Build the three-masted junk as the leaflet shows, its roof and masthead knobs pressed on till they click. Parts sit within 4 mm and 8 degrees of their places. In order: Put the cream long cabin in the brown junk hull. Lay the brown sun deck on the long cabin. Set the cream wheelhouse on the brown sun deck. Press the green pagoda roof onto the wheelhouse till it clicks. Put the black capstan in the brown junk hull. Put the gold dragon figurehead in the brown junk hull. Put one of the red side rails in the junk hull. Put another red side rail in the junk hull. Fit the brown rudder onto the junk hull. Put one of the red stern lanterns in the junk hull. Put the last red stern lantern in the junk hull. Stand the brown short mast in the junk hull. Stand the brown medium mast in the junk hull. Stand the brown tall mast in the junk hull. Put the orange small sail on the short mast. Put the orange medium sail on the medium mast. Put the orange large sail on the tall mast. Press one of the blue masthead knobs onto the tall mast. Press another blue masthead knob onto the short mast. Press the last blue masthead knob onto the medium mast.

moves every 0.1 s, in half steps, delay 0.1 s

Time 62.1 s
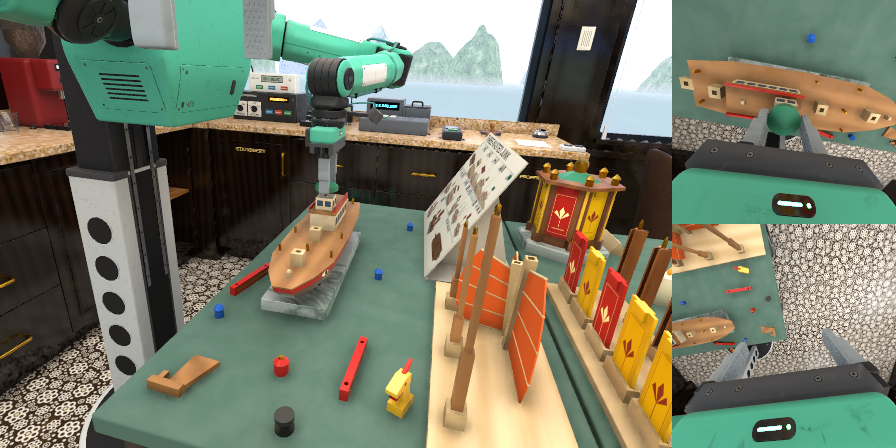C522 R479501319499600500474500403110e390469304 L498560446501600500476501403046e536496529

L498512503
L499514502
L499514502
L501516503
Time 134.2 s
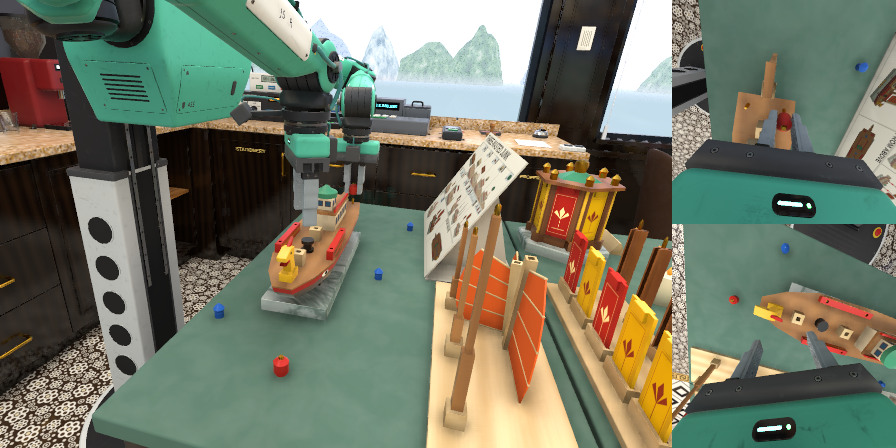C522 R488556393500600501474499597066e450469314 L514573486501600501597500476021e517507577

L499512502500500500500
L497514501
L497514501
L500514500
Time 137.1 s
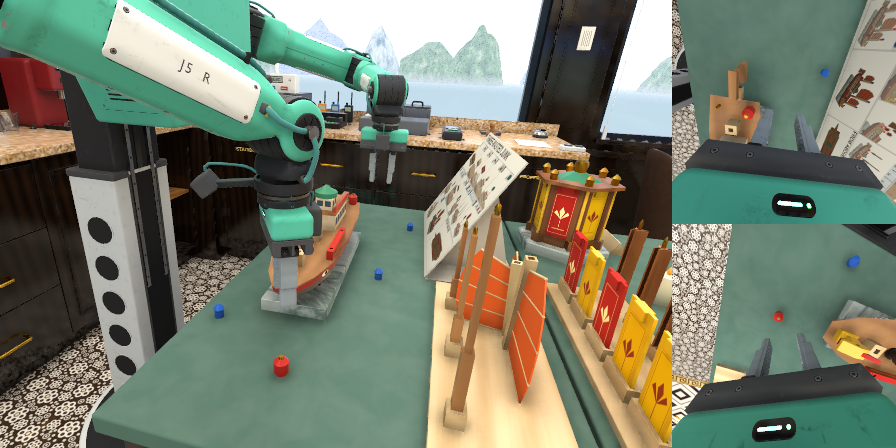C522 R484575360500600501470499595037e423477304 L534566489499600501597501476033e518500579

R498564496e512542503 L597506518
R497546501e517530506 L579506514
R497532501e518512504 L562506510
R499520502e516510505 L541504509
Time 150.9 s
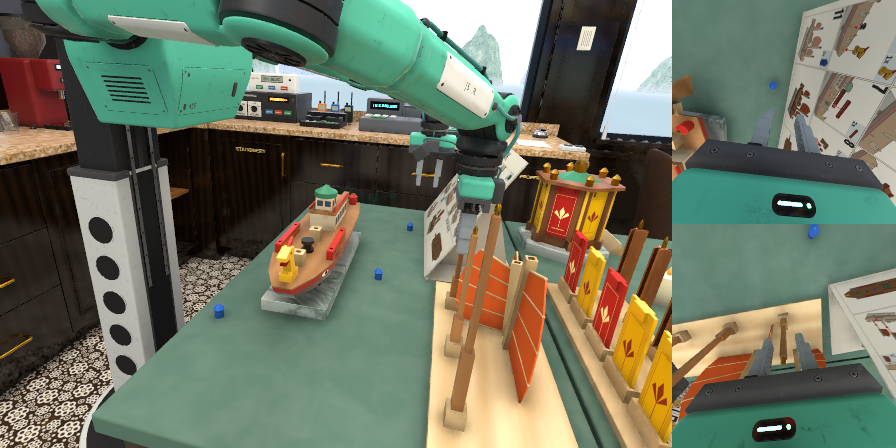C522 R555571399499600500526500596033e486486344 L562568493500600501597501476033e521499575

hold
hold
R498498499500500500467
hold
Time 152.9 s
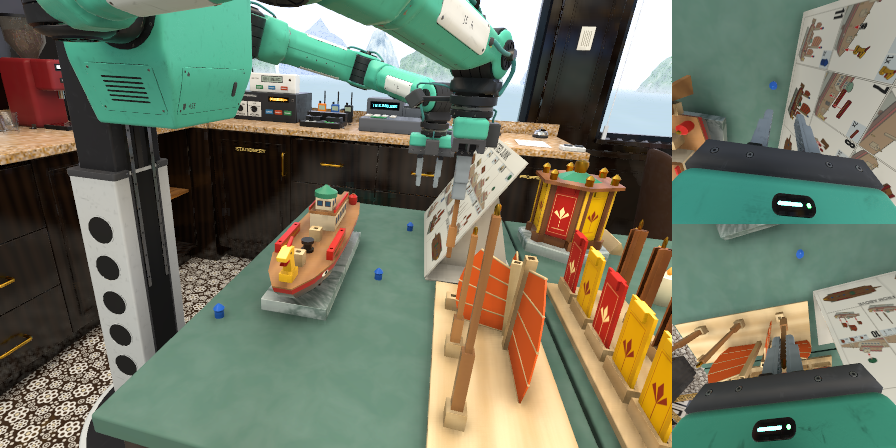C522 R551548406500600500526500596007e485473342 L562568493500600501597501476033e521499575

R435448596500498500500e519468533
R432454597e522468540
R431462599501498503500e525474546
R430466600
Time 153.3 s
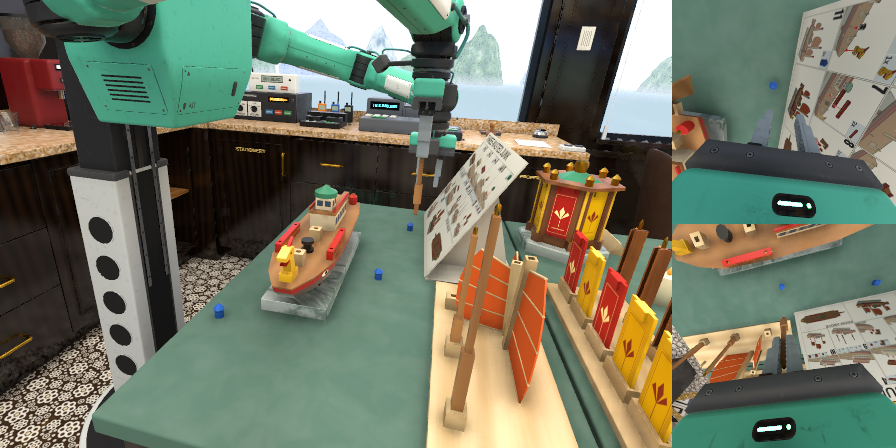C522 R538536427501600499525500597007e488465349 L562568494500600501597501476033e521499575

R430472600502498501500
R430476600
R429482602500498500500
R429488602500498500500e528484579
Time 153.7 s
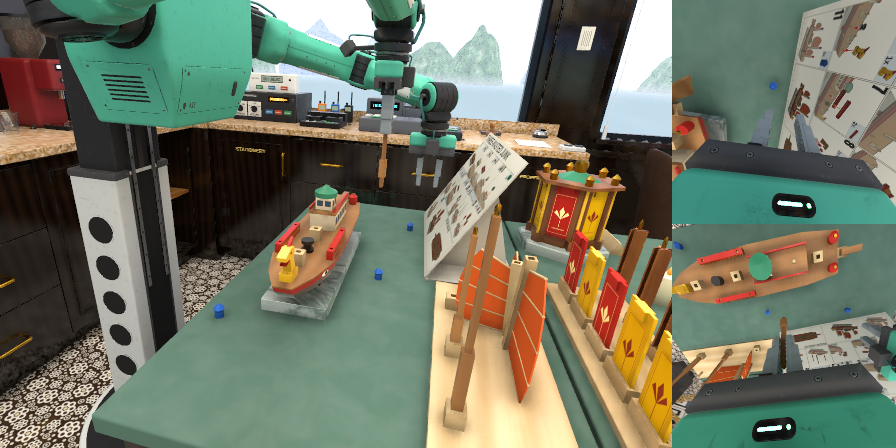C522 R523529449500600500524500597007e494461361 L562568494500600501597501476033e521499575

R431496599
R437504590
R447516573
R461528551
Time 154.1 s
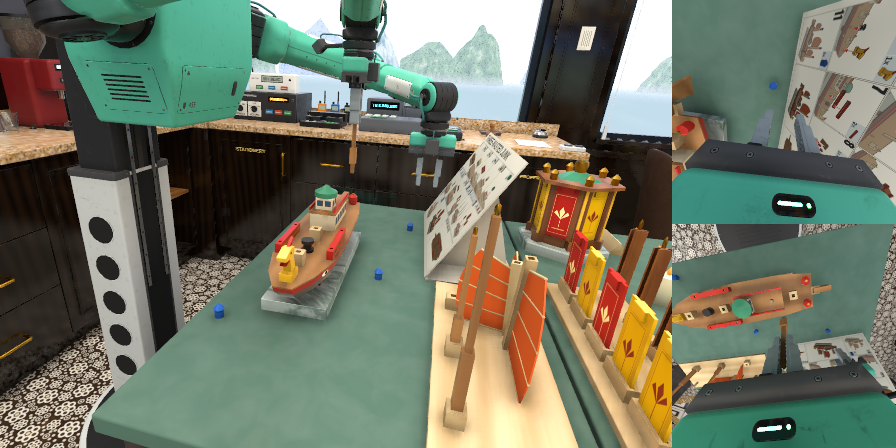C522 R509529470500600500524500597007e500459379 L562568494500600501597501476033e521499575

R478544528
R489552510e507528519
R496546500e504522505
R498534499501498498500
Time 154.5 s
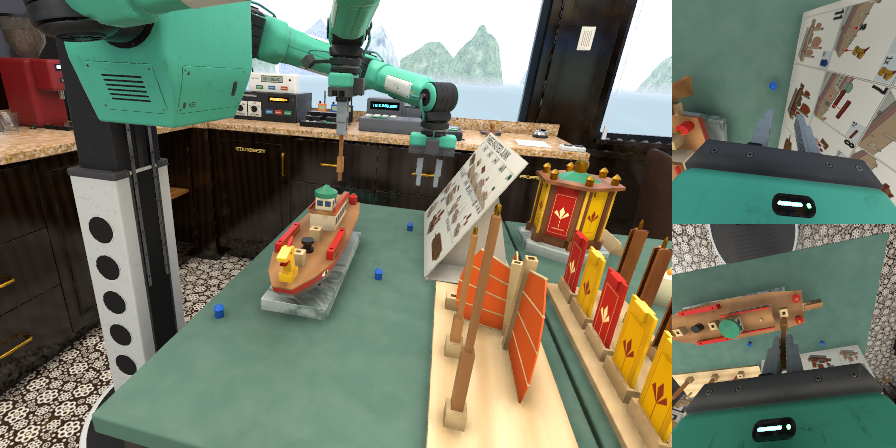C522 R504537478500600500524500597007e503464387 L562568494500600501597501476033e521499575

R497524498
R498516499
R498508499
hold
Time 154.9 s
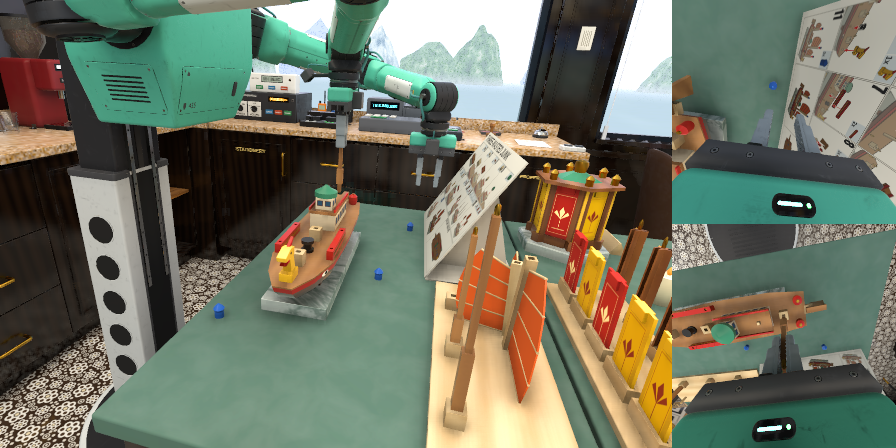C522 R504544478500600500523500597007e503467387 L562568494500600501597501476033e521499575

hold
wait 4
R497504498
R495508497499500502500
R494512499
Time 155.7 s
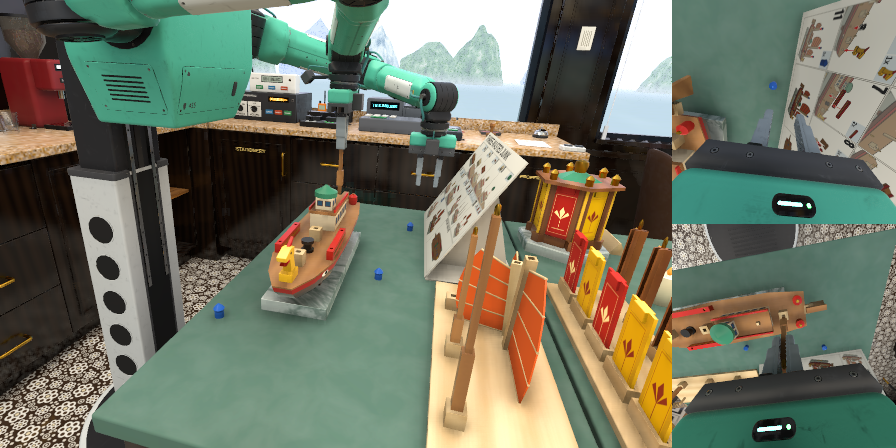C522 R504544478500600500523500597007e503467387 L562568494500600501597501476033e521499575

R496514500
R498516499
R498516499
R497526498
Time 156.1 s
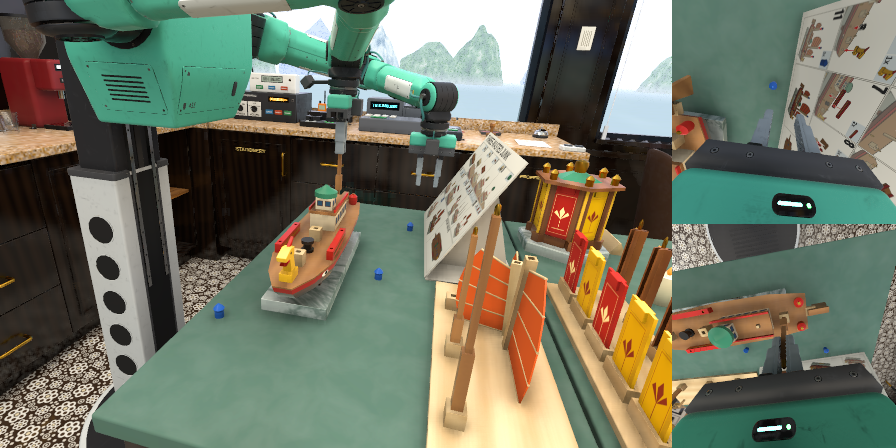C522 R504547478499600499523501597007e503469388 L562568494500600501597501476033e521499575

R498536496
R499536497
R499534497
hold
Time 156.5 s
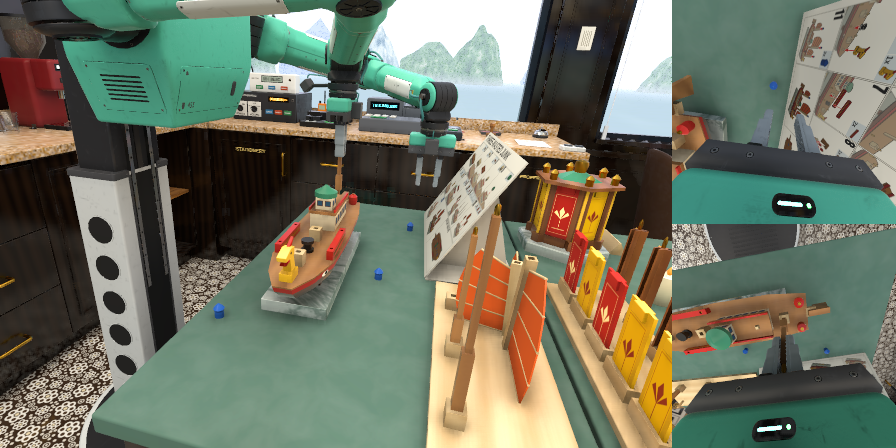C522 R504549478500600499523501597008e504470388 L562568493500600501597501476033e521499575

hold
hold
hold
hold
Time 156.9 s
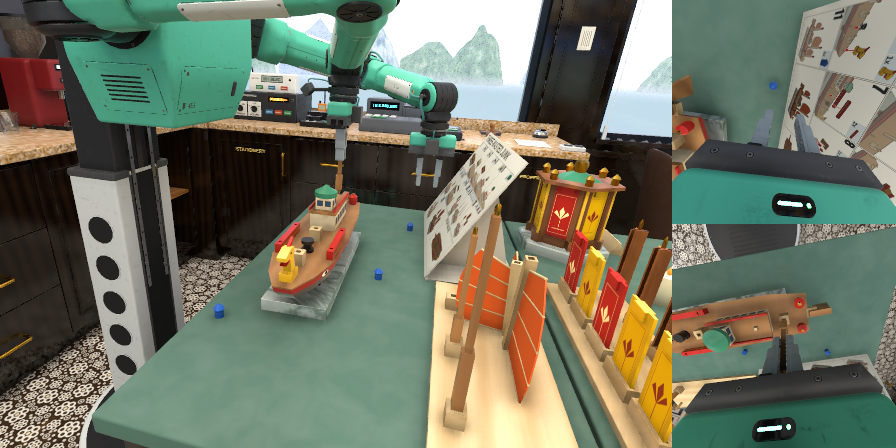C522 R504551478500600499523501597007e504471388 L562568493500600501597501476033e521499575

hold
R497510498
R497504498
R497492498
R497480498
R497478498501500498500
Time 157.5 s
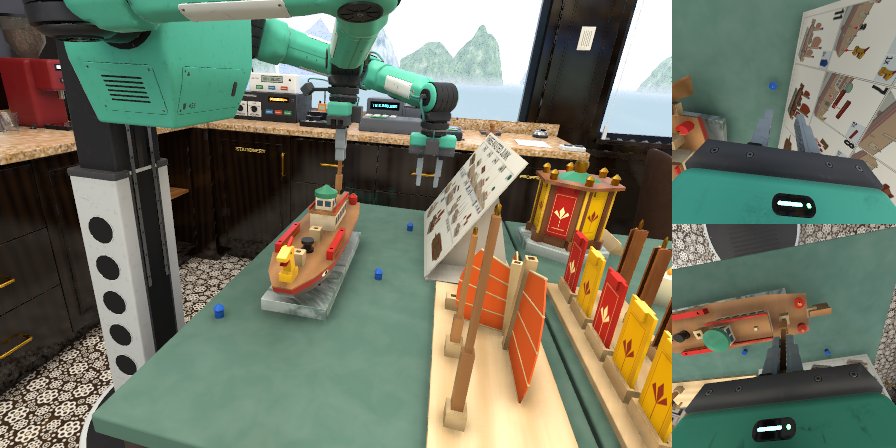C522 R504550478499600499523501597007e504471388 L562568494500600501597501476033e521499575

R497486498
hold
hold
R498498499
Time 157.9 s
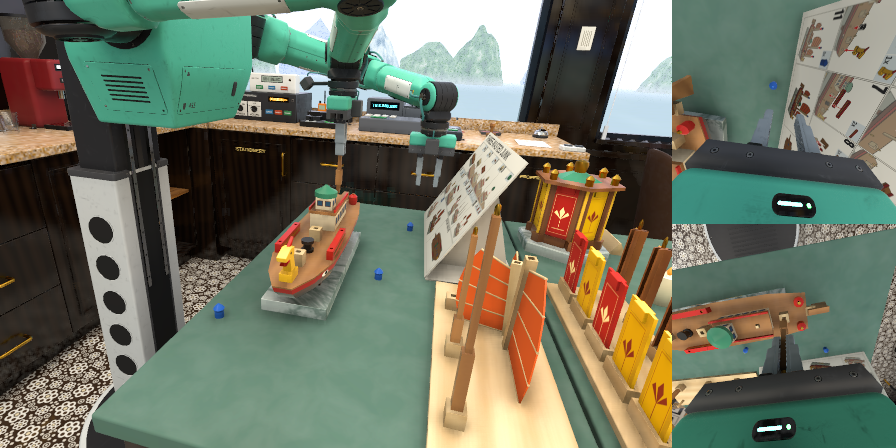C522 R504548478500600500523500597007e504470387 L562568494500600501597501476033e521499575

hold
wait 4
R499504497
R499510497501500498500e500500500
R499514497
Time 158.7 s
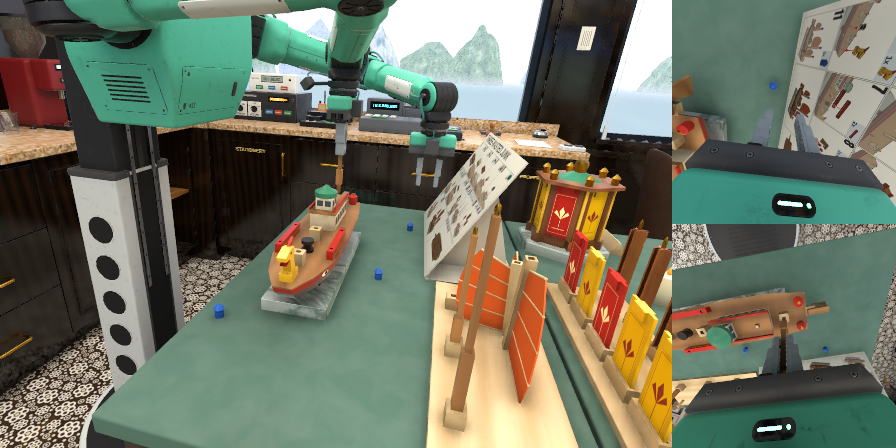C522 R504548478500600500523500597007e503470387 L562568494500600501597501476033e521499575

R497514498
R497516498
R498516499
R498520499
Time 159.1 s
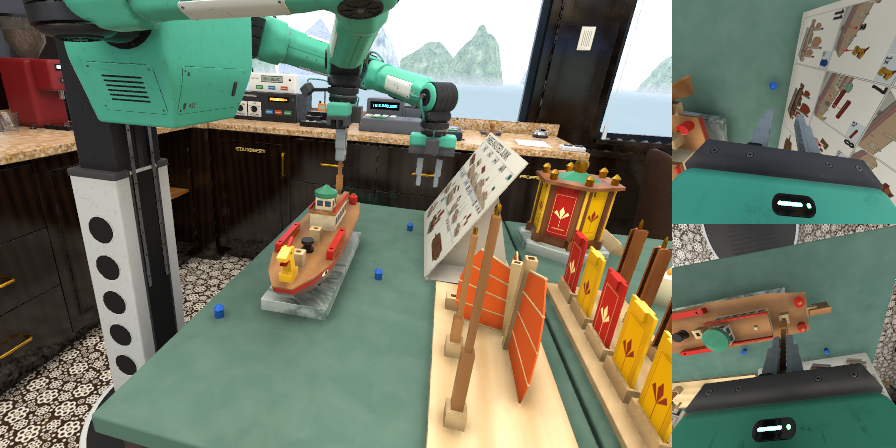C522 R504551477501600500523500597007e504471388 L562568494500600501597501476033e521499575

R497522498
R497518498
R498512499
R498506499
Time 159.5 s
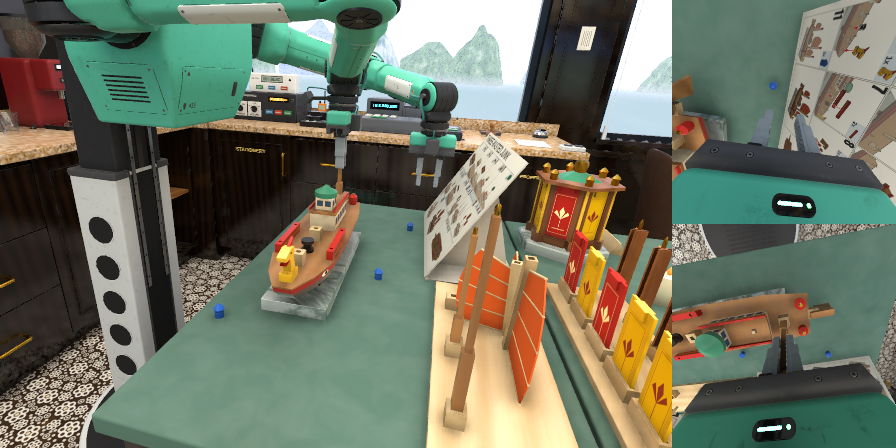C522 R504556478501600500523500597007e504474388 L562568494500600501597501476033e521499575

hold
hold
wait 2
R497500498500500500512
hold
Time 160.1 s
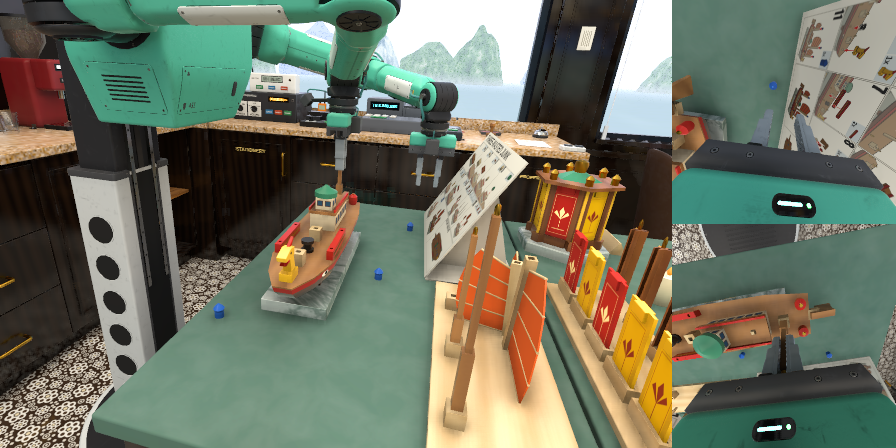C522 R504556478500600500523500597007e504474388 L562568494500600501597501476033e521499575

hold
hold
hold
R498498499
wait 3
R497488498
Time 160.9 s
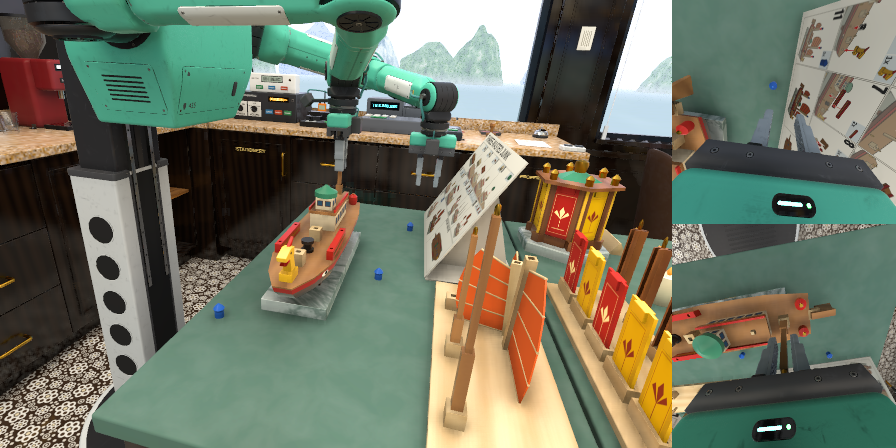C522 R504557478500600500523500597019e504474388 L562568494500600501597501476033e521499575

R497472498
R498446499
R497428498
R497420498e494452491
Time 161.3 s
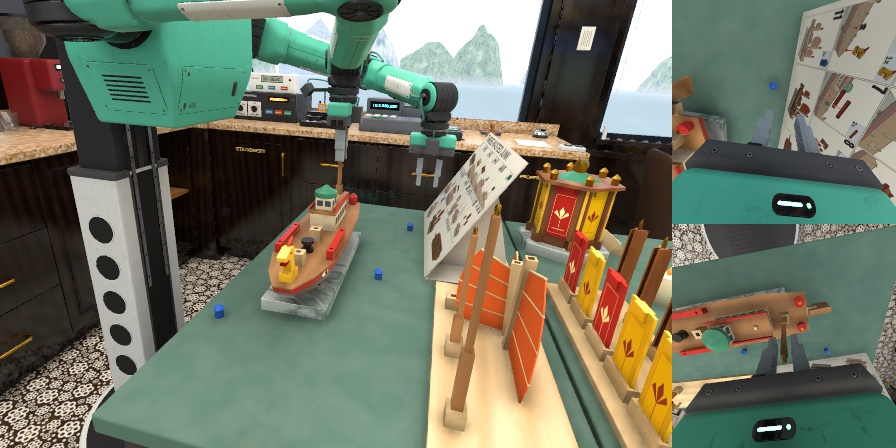C522 R504549477501600500523500597019e504471388 L562568494500600501597501476033e521499575

R499422494
R505436477
R514452455501500503515
R525464426
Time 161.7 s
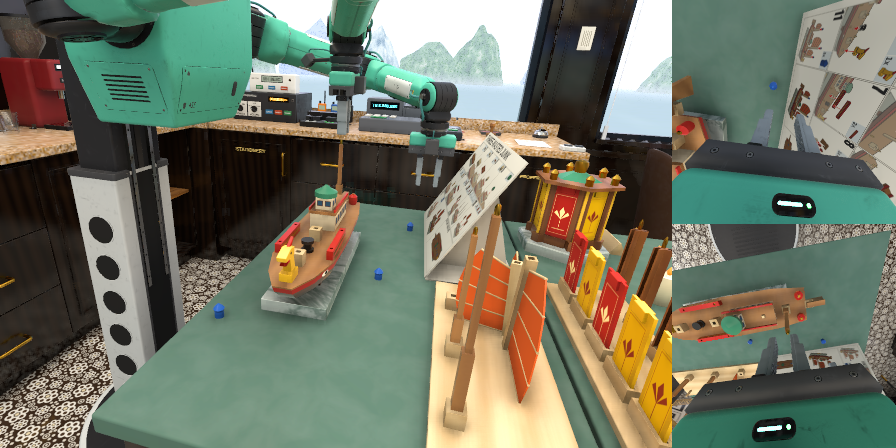C522 R505534474500600500523500597019e502462384 L562568494500600501597501476033e521499575

R534472404500502504500
R538480390501502506500e466496403
R540484386501502506500
R540488386501500506500
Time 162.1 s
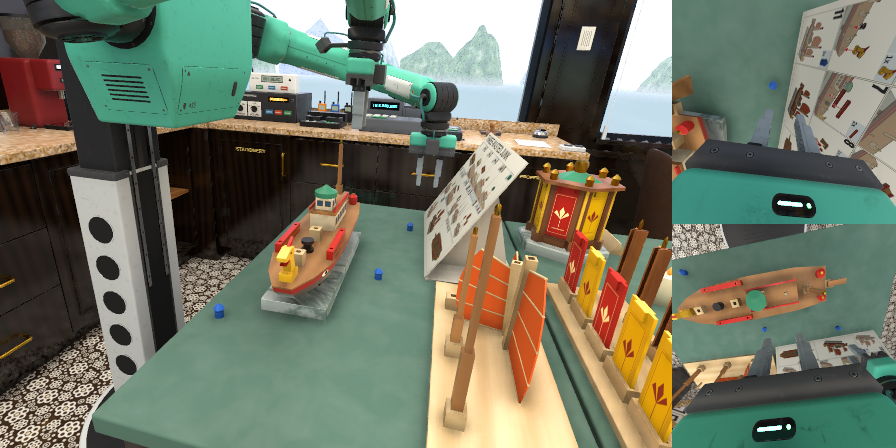C522 R513529454497600501524499597034e496460366 L562568493500600501597501476033e521499575

R540494386500500507500
R541498384502502508500e456514423
R543500383502502508500e457512433
R543500383501502506500e459514441
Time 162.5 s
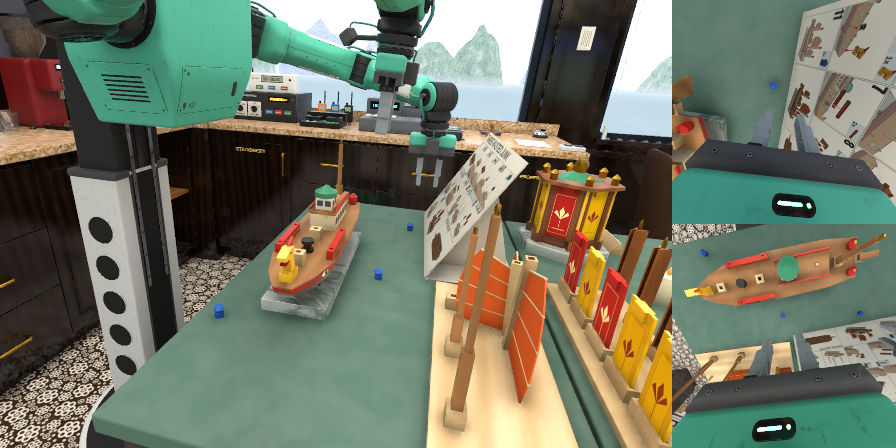C522 R523528429491600503525499597034e487463347 L562568494500600501597501476033e521499575

R541504384501500506500e460516447
R541506384500500507500e465514457
R542510387500502507500
R542514387501502506500
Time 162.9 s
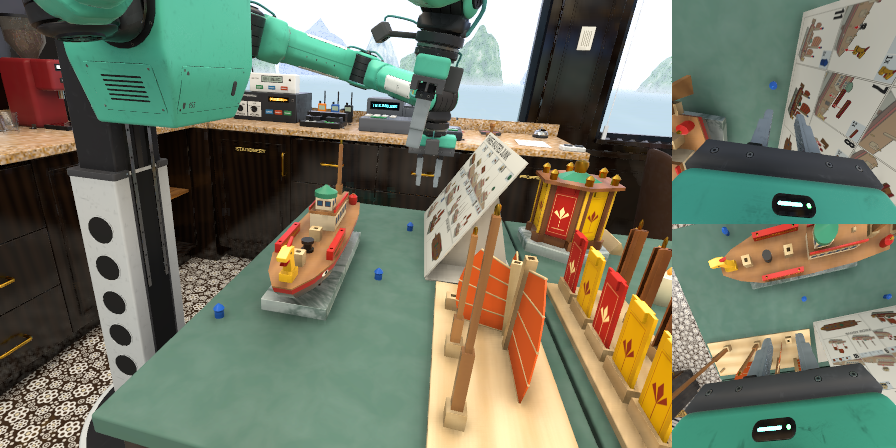C522 R532529404486599504525500597034e477465335 L562568493500600501597501476033e521499575

R542516387501502506500
R540520391501502506500e486518484
R537528398500500504500e494514494
R532534414501500503500e503520499
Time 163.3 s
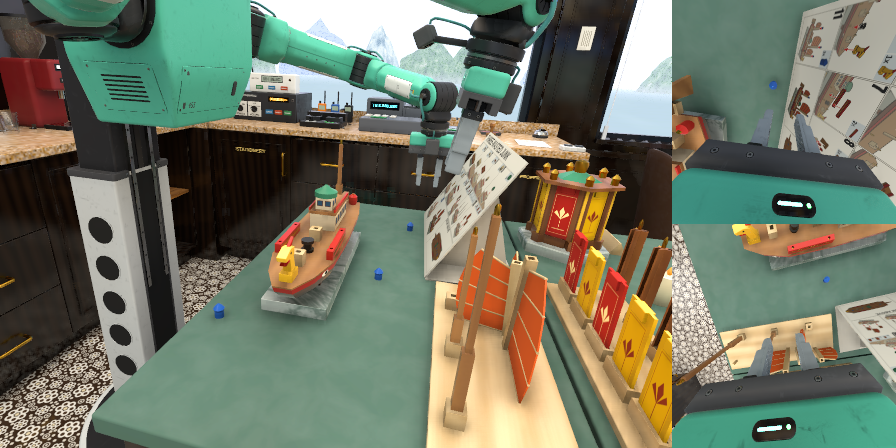C522 R542534380481598506526499596034e472470329 L562568493500600501597501476033e521499575

R525534433e506524501
R514534459500500500500e505516503
R504534482e507516507
R501524494e510516506
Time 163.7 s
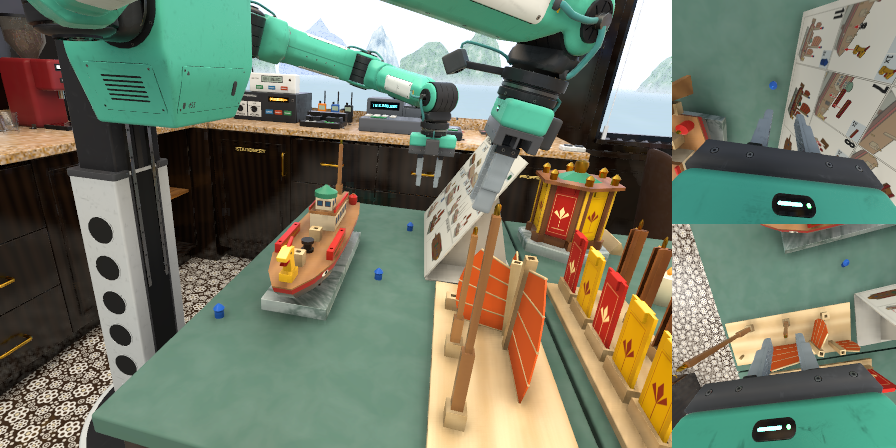C522 R546542367480598506526499596034e472473328 L562568493500600501597501476033e521499575

R500516500 Le501502494
hold
hold
hold
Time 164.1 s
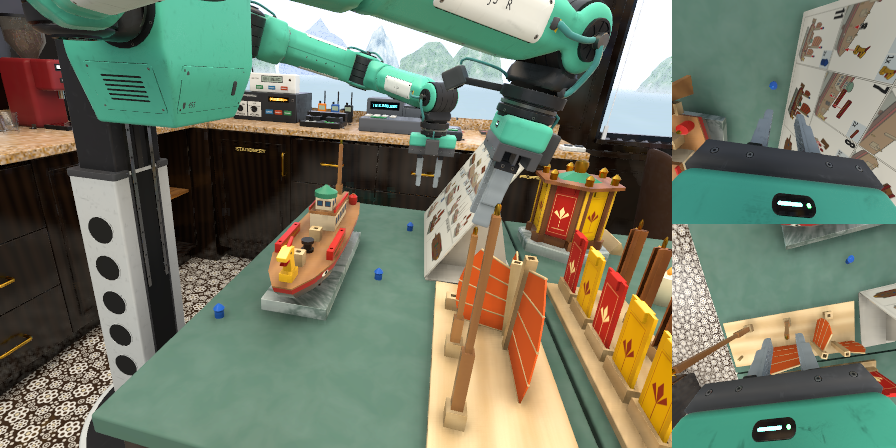C522 R547545367480598506526499597034e472476328 L562568493500600501597501476033e520499575

R497498501
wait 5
R498498503
hold
R497498501
hold
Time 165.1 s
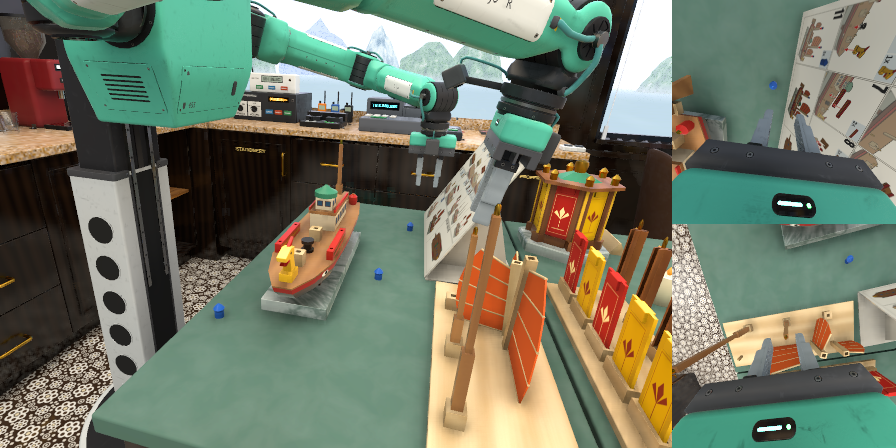C522 R547545367480598506526499597034e472476328 L562568493500600501597501476033e520499575

R497500501
R497510505499500502500
R496522507
R497542505499500502500
R496558502e513524510
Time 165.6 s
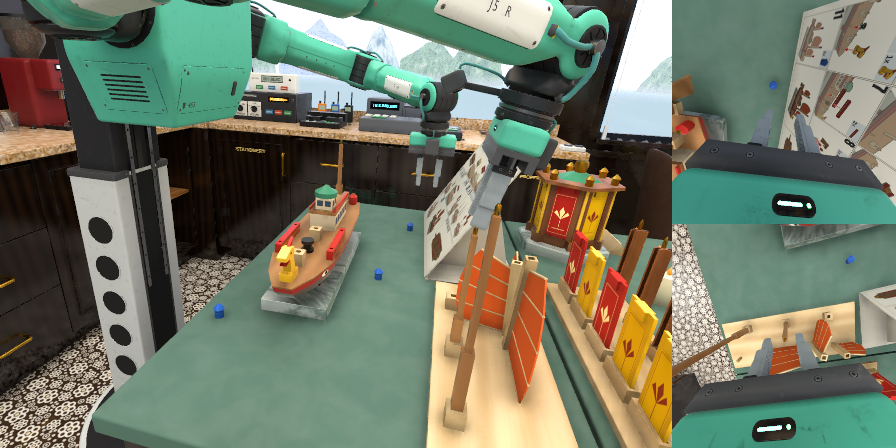C522 R547548368479598505526500597034e473477329 L562568493500600501597501476033e520499575

R497560501
R498548499
R497532501
R497518501
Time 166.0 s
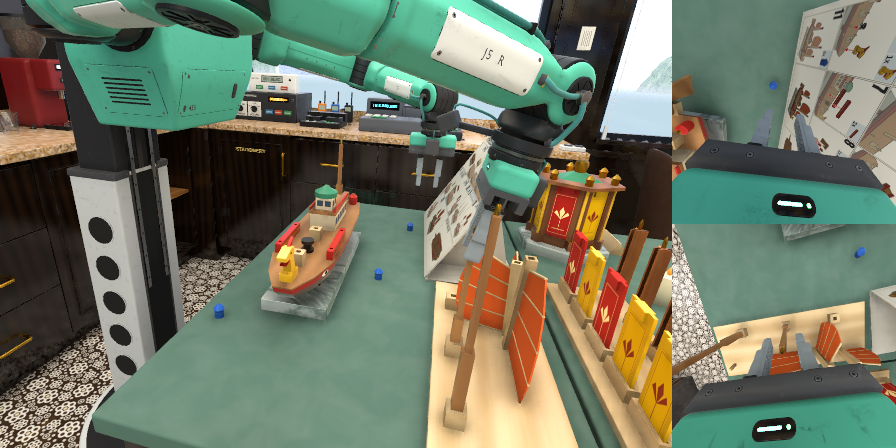C522 R547560368479598505526501597034e474482330 L562568493500600501597501476033e520500575

R497506501
R497502501
R497500501500502500466
hold
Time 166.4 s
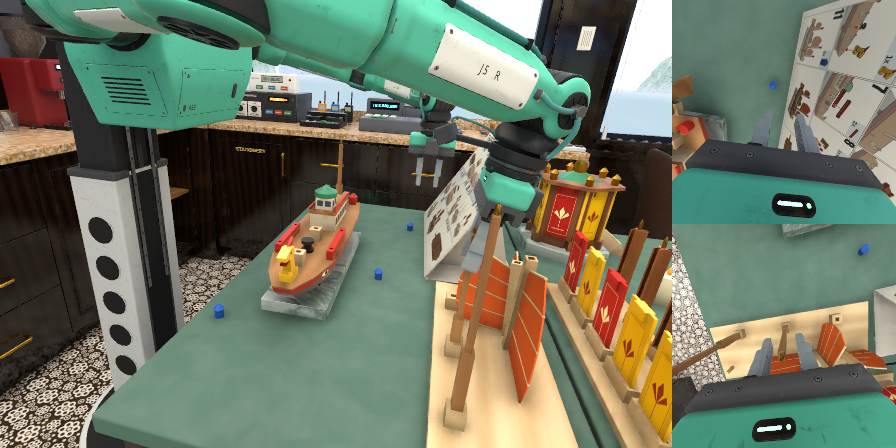C522 R546562368479598505526501597034e474484330 L562568493500600501597501476033e520500575

hold
hold
hold
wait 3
R498488499
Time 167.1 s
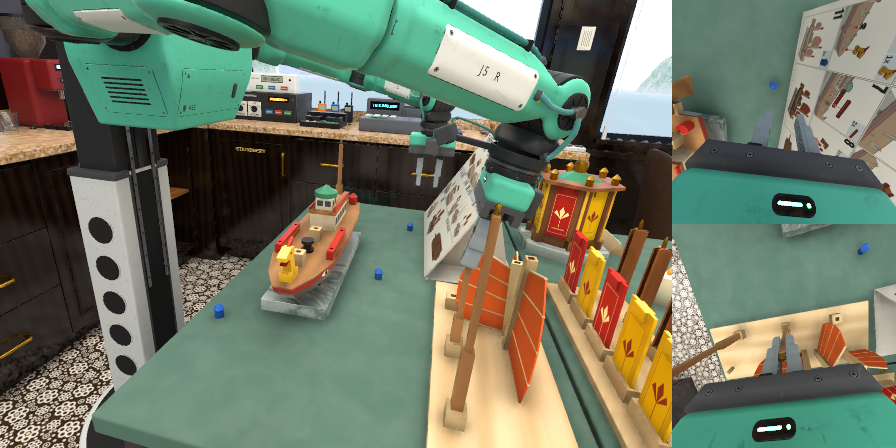C522 R546563368479598505527501596007e474484330 L562568493500600501597501476033e520500575

R498476499
R497464501
R496454502
R494438501500498500500
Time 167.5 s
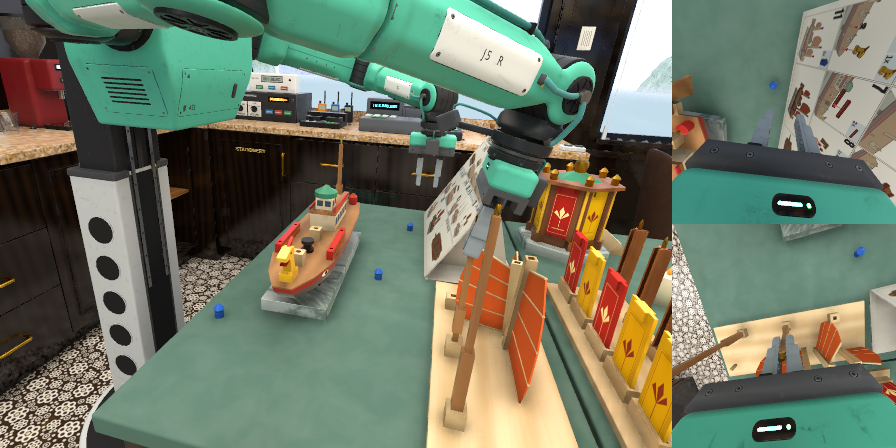C522 R546557368479598505527501596007e474482330 L562568493500600501597501476033e520500575

R490424505e495464497
R470418514e486458489
R448420527e477464481
R427428537500498500500e465470473
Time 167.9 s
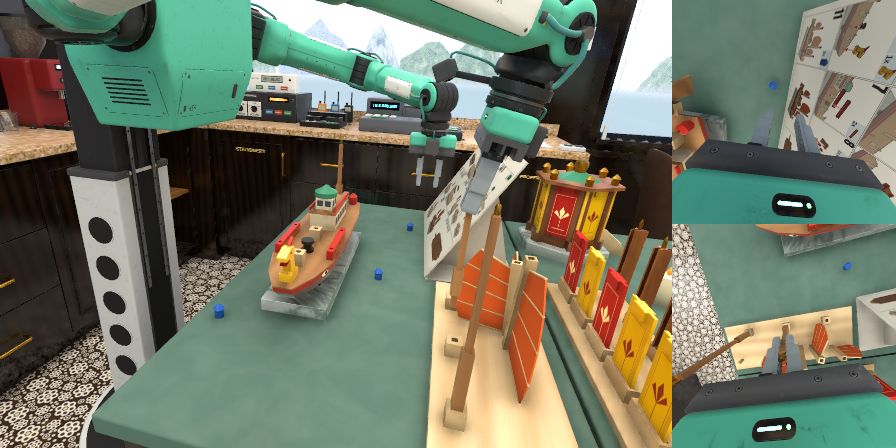C522 R543541370479598505526501596007e471475327 L562568493500600501597501476033e520500575

R411438544e462468474
R402448547
R398454550502498501500
R394466552e466488479
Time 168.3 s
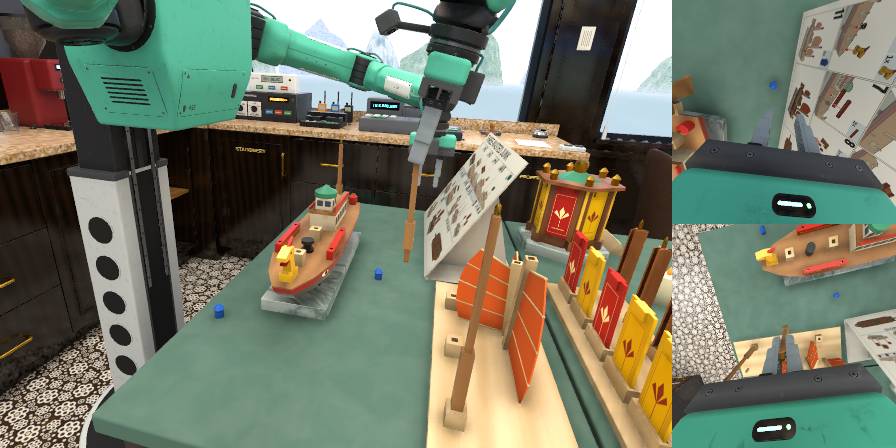C522 R524529380480598505525500597007e462468321 L562568493500600501597501476033e520500575

R393472554499498502500e473484486
R392480555499498502500e479488489
R395490555e482492491
R405502549502498501500e486498492
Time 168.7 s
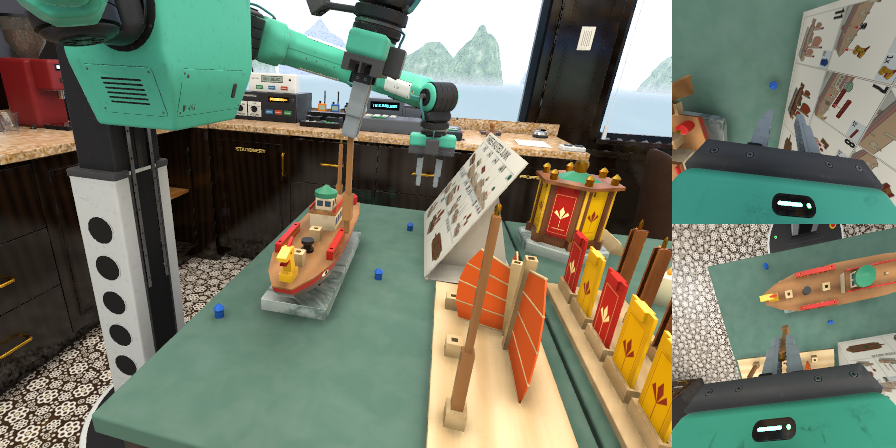C522 R502523391480598504524501597007e455465317 L562568493500600501597501476033e520500575

R420512542e497506498
R443526528e499512497
R463536517
R483534508
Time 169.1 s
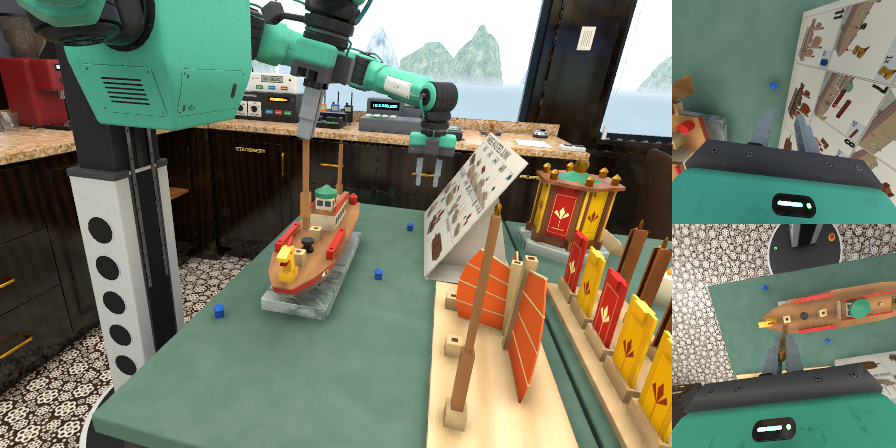C522 R487527399479598504523500597007e453465316 L562568493500600501597501476033e521500575

R493528503
R497522501
R497516501
R497508501
